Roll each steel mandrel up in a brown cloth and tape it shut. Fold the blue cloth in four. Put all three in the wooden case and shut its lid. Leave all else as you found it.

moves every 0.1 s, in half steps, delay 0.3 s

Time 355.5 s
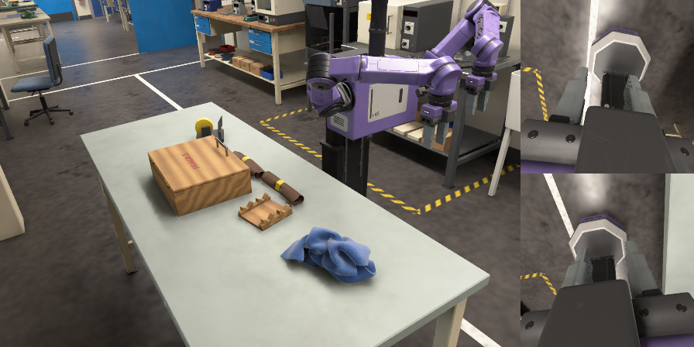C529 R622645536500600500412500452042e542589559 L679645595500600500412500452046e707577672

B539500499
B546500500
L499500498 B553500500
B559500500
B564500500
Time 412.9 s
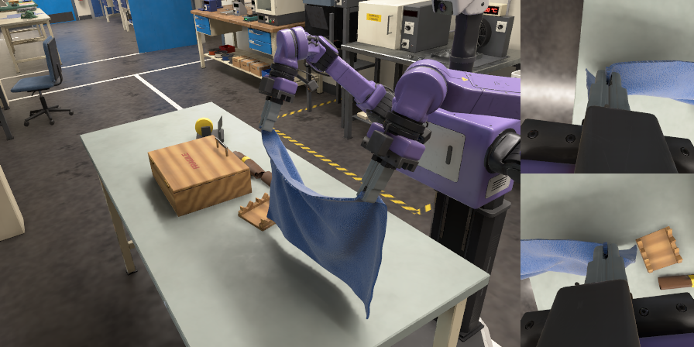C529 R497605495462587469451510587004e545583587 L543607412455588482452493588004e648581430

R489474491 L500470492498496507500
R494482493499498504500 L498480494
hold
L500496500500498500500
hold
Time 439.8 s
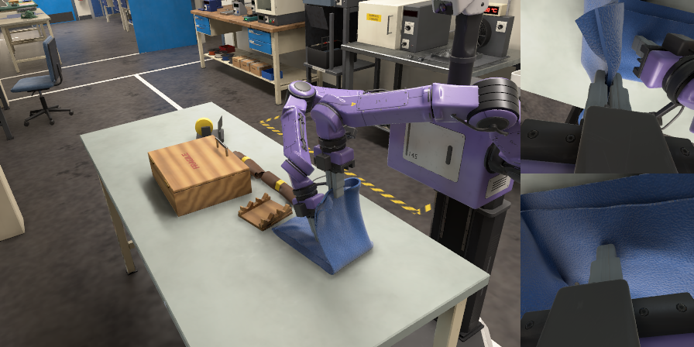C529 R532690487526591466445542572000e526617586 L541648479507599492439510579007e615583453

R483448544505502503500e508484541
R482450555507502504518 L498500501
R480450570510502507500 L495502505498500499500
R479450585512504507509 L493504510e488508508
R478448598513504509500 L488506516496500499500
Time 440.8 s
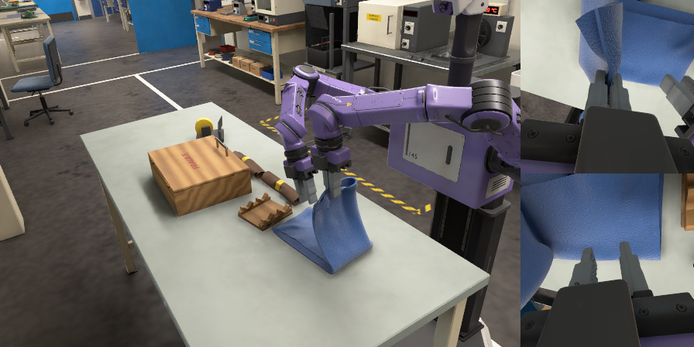C529 R525669513518595474444531577030e534608611 L538649482507599490439512579007e611585457

R489472578512504507500 L480516526495500497500e466536512
R495486541 L489508513e472544481
Le476552459
L499502496500500500500e479556456
Le480560458
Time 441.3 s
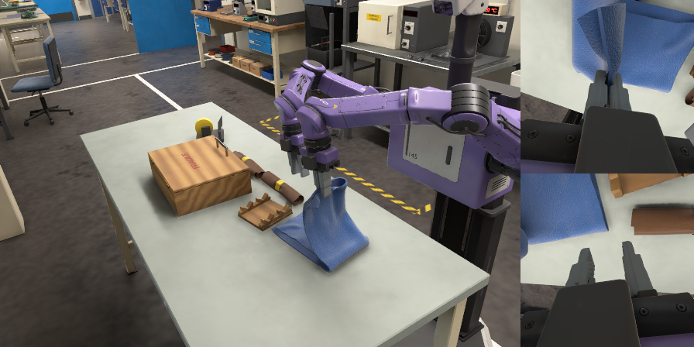C529 R521660535510598483446520582036e540610624 L534653489510599487440517578007e604591461

R499496511502500501504 L497504505e478558473
R496486543507502504500 L487514518498500499500e474548503
R491478571512504507500 L474526532e470538534
R489474584515504508500 L466536543496498499500e467534553
R489476586515504508500 L466542547
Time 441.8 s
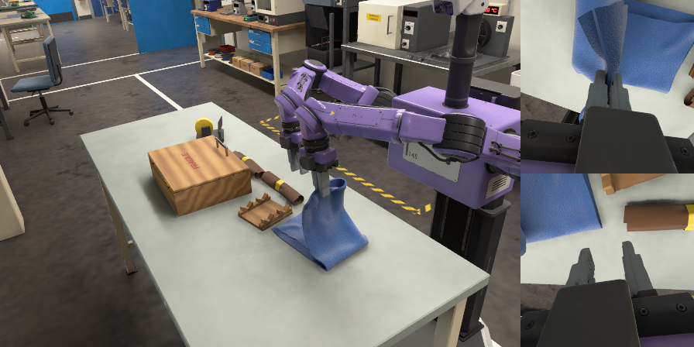C529 R521660536509598485446517582040e541610625 L533653489510599487440517578007e600603454

R489478578515504508500 L467546545498498499500
R491482569514504506500 L470548540e472542556
R493484562512502507500 L473546535e478544548
R494488554510502505500 L476544532
R497492534 L479540527501500502500
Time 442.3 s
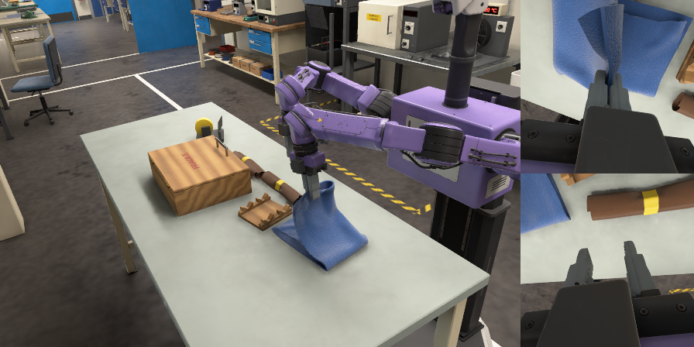C529 R519655553503600494448506585040e547614634 L526661497512598485439519577007e593611466

R499496517 L484536523
L488532518
R500500500502500499500 L489526513501500502500
L491522511
L494516508
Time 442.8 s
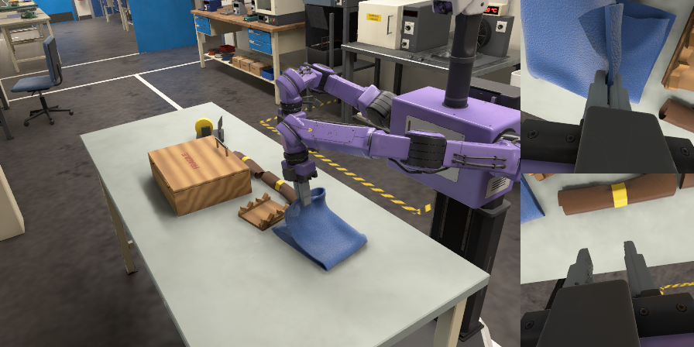C529 R518653561500600499449501586040e549617637 L521670504512598485439519577007e590618474

L497510505
hold
hold
hold
hold
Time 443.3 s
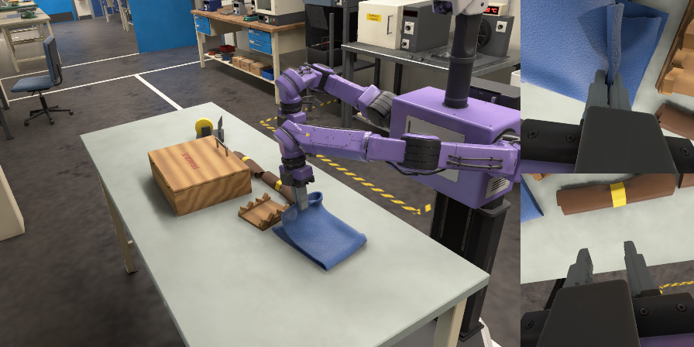C529 R518653561500600500449500586040e549617637 L520674506511598485439518577007e589620477

hold
R501500498
hold
hold
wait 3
R501500502 B500500498
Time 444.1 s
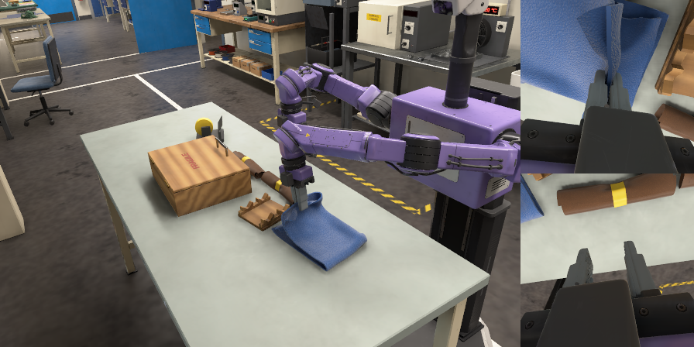C529 R518653561500600500449500586040e549617637 L520674506511598485439518577007e589620477

R501500504 L501500498500498500500 B500500496
R502500506500502500500 L501500496 B500500494
R502500508 L502500493 B500500492
R503500510 L503500489500498500500 B500500490
R503500510500502500500 L504500486 B500500489
R503500510 L505498482500496500500 B500500487
R503500510500504500500 L506498477500494500500 B500500485
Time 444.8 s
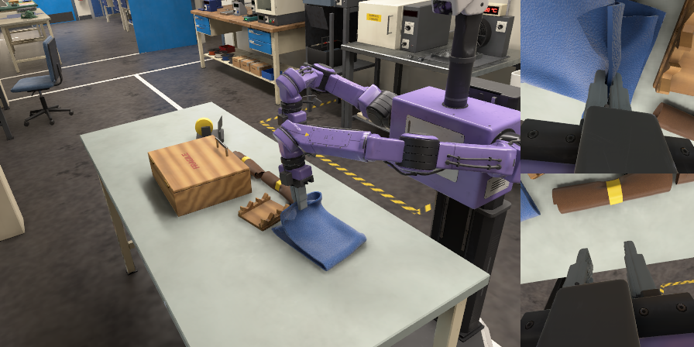C529 R518653564500600500451500587040e552618640 L519675507511598486440518578007e588619477

R501500510 L507498475500494500500 B500500483
R501500510 L508500471500492500500e504498463 B500500482
R502498508 L511500466500492500500 B500500481
R504498505500502500500 L512500463499492498500 B500500480
R504498505 L512500461499492498500 B500500479
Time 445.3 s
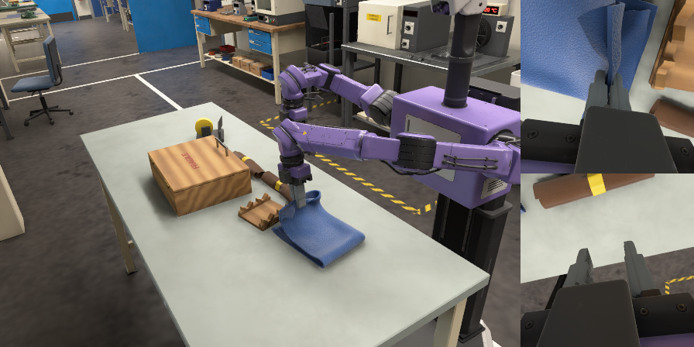C529 R520653573500600500458500591040e559620646 L519674510510598485441518579007e585618474

R502500506 L511500459500490500500 B500500477
R502500506 L512500455500490500500 B500500477
R502500506502502499500 L513498452500490500500 B500500476
L513498451499490498500e511494451 B500500476
R502500501 L513498451499488498500e511498451 B500500476
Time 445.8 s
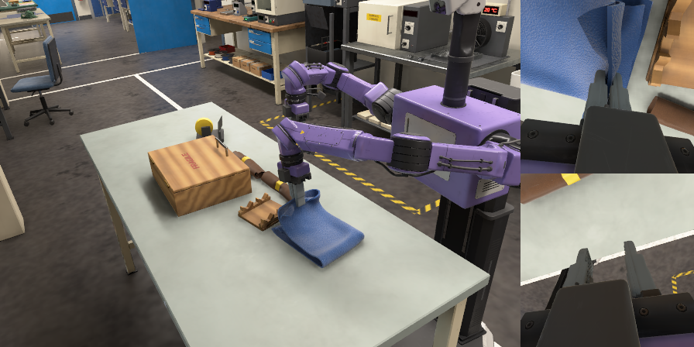C529 R524653585500600500466500594040e568621654 L518675511510598485442518580007e580616470

L514500448499488498500 B500500476
L514500448500488500500 B500500476
L514500448500488500500 B500500476
L514500448500488500500 B500500477
R499500498 L514500448499488498500 B500500478
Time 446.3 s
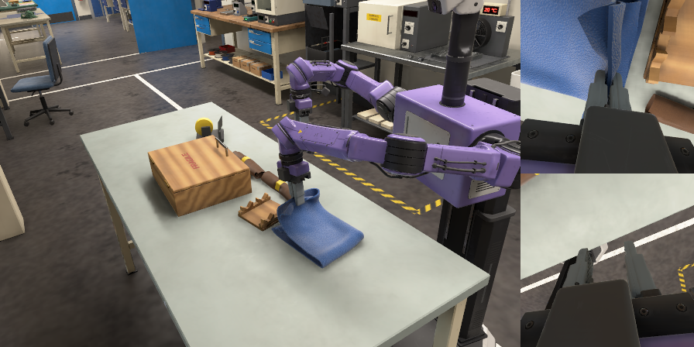C529 R529653596500600500475500597040e579621660 L518674512510598485443518580007e576614465

R499500496 L512498449499490498500e515496452 B500500479
L511500451499490498500 B500500479
R499500496500498500500 L512500453500490500500 B500500480
R496498495 L513500457500490500500 B500500482
R496498495 L513500457500490500500 B500500484
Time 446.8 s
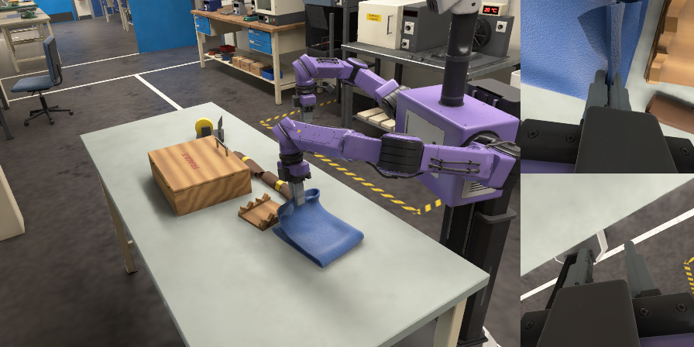C529 R534653605500600500484500599040e589621665 L518674512510598485443518580007e572612461

R496500493 L511500459499490498500 B500500485
R496500493500498500500 L510498462499492498500e511502466 B500500487
R496500493 L509498466499492498500e510502470 B500500489
R496500493 L508500469500494500500 B500500491
R495500491500498500500 L507500473500494500500 B500500492
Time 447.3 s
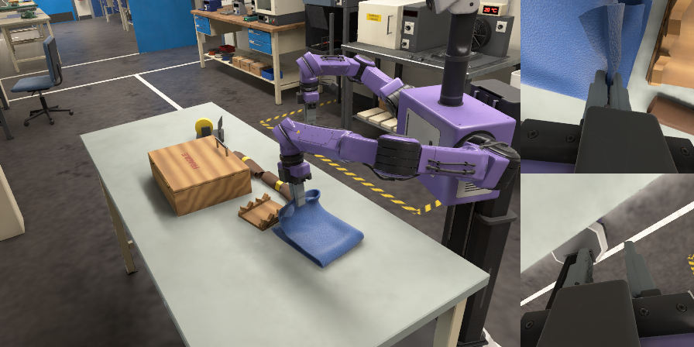C529 R537653611500600500489500599040e596620668 L519674511510598486442518579007e569611457

R495498491 L506500477 B500500494
R493498491501496502500 L505500482499496498500
R493500491 L504500484
R493500491 L502500487500496500500
R496500493 L504500491
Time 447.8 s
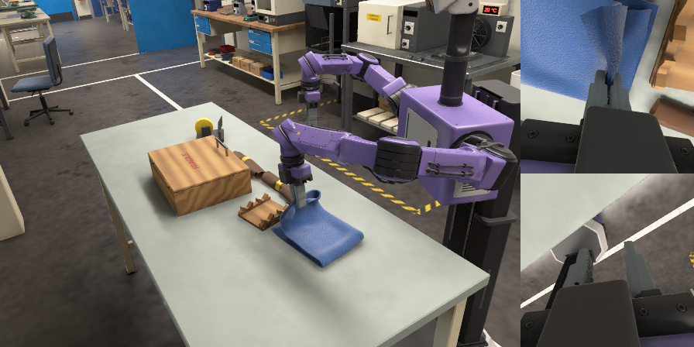C529 R538653613500600500490500600040e598618668 L519674508510598486441517579007e569611454

R498500494500498500500 L502500493
hold
hold
R500500500
hold
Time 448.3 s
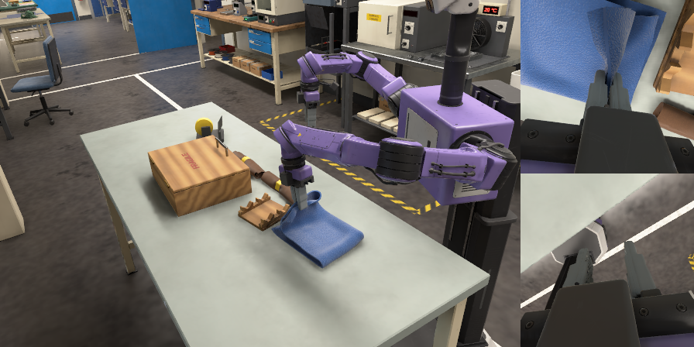C529 R537653611500600501489499599040e597617667 L520674506511599486439517578007e570610452

hold
L505494495
L509488489
L514480484
L517476479
L520470476
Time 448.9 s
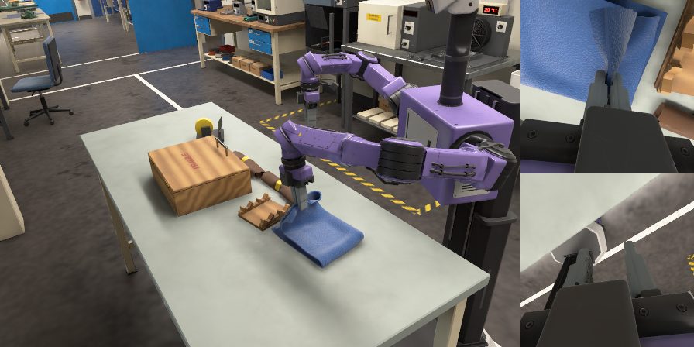C529 R537653611500600500488499599040e596617667 L520674505511598486439517578007e571610451

L525464470
L529456463500498500500e531478462
L533450455e537480454
L538442452502498501500
L541436447505500505500
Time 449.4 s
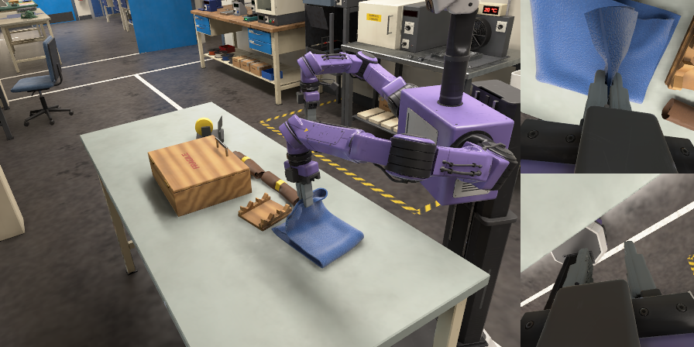C529 R537653611500600500488500599040e597617667 L525667500510599487439517577007e575605445

L545438446508500506500
L546442443510500505500
L546456441510500505500e566504433
L546470441510500507500
L542484444510500507500
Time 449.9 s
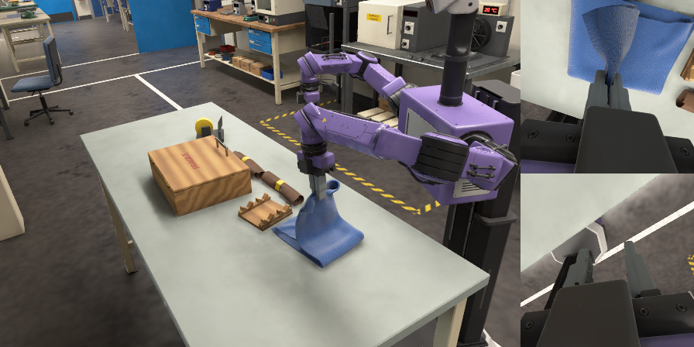C529 R537653611500600500488500599040e597617667 L533654489506599491438511578007e587601432

L540490449509500508500
L534496457507500504500
L527502465505500503500
L520508474
L515512479
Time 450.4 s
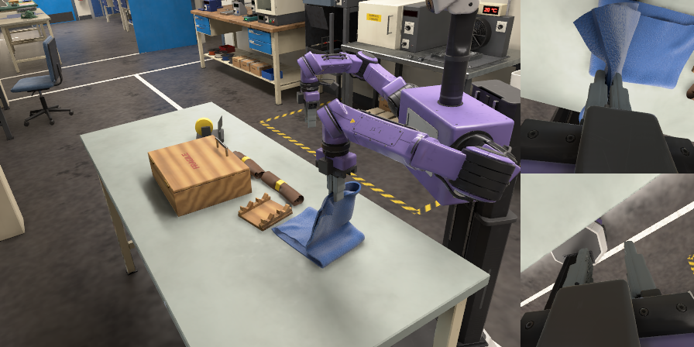C529 R537653611500600500488500599040e597617667 L542650477501600498438502578007e601605420

L509510489
L505506495
hold
hold
hold
